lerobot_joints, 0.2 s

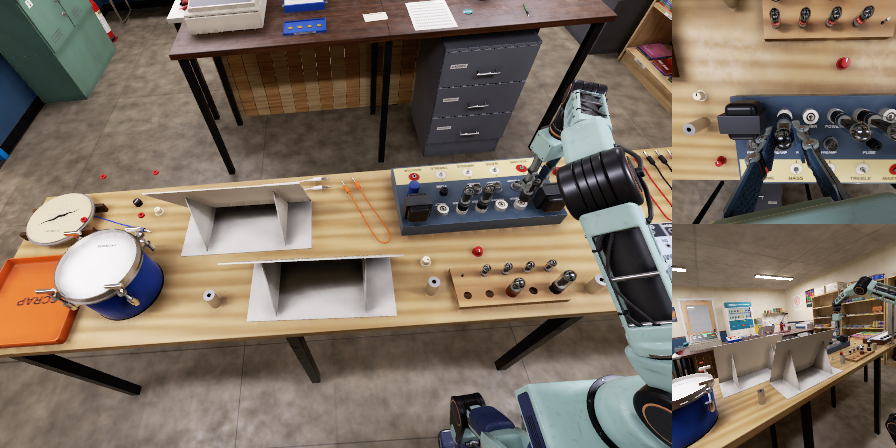R joints -27 55 -57 75 45 73 135, 623 -50 164, 1 -2 -100, -25 97 -2, 29. Torso joints 392. Base. Camera -17 503 945, 57 2 -82, -5 -100 -6
{"j1.pos": -26.6, "j2.pos": 54.6, "j3.pos": -56.9, "j4.pos": 75.3, "j5.pos": 44.9, "j6.pos": 72.7, "j7.pos": 134.5, "grip.pos": 21, "t1.pos": 391.9, "forward.pos": 0.0, "left.pos": 0.0, "turn_left.pos": 0.0}

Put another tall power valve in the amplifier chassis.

{"j1.pos": -26.6, "j2.pos": 54.9, "j3.pos": -56.7, "j4.pos": 75.5, "j5.pos": 45.0, "j6.pos": 72.2, "j7.pos": 134.4, "grip.pos": 15, "t1.pos": 391.9, "forward.pos": -0.1, "left.pos": 0.1, "turn_left.pos": 0.0}
